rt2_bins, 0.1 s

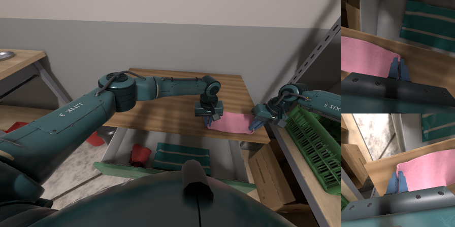R 508 -307 822, 0 19 -98, 0 98 19, 5. L 503 -106 822, -1 -19 -98, -1 98 -19, 5. Base. Camera 108 12 1295, 67 10 -73, 15 -99 0

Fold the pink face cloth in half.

0 129 128 136 117 128 127 255 129 128 136 139 128 128 255 128 128 128
